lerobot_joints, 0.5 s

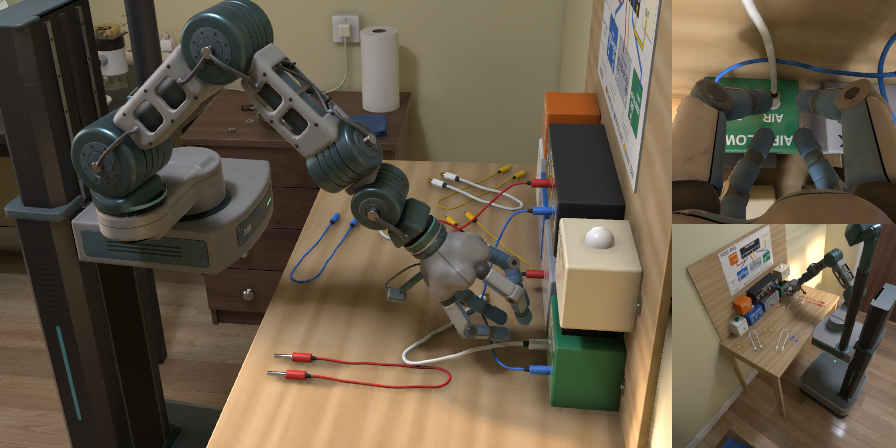R joints 92 -85 40 102 -11 -5 -58, 629 -172 857, 69 11 -72, 39 78 49, 36, tips 0 -28 157, 28 0 157, 0 27 157, -27 0 157. Torso joints 562. Base. Camera 676 -1212 1551, -24 85 -47, 97 25 -5
{"j1.pos": 92.5, "j2.pos": -85.4, "j3.pos": 40.3, "j4.pos": 102.5, "j5.pos": -11.1, "j6.pos": -5.4, "j7.pos": -58.0, "grip.pos": 22, "thumb_x.pos": 0.0, "thumb_y.pos": -27.9, "thumb_z.pos": 157.5, "index_x.pos": 27.9, "index_y.pos": 0.0, "index_z.pos": 157.2, "middle_x.pos": 0.0, "middle_y.pos": 26.8, "middle_z.pos": 156.9, "ring_x.pos": -26.6, "ring_y.pos": 0.0, "ring_z.pos": 156.8, "t1.pos": 562.0, "forward.pos": 0.0, "left.pos": 0.0, "turn_left.pos": 0.0}

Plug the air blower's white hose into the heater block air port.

{"j1.pos": 94.8, "j2.pos": -78.5, "j3.pos": 40.5, "j4.pos": 99.8, "j5.pos": -35.1, "j6.pos": 8.1, "j7.pos": -84.0, "grip.pos": 23, "thumb_x.pos": 0.0, "thumb_y.pos": -27.8, "thumb_z.pos": 157.4, "index_x.pos": 27.9, "index_y.pos": 0.0, "index_z.pos": 157.4, "middle_x.pos": 0.0, "middle_y.pos": 27.9, "middle_z.pos": 157.4, "ring_x.pos": -28.1, "ring_y.pos": 0.0, "ring_z.pos": 157.3, "t1.pos": 562.0, "forward.pos": 0.0, "left.pos": 0.0, "turn_left.pos": 0.0}
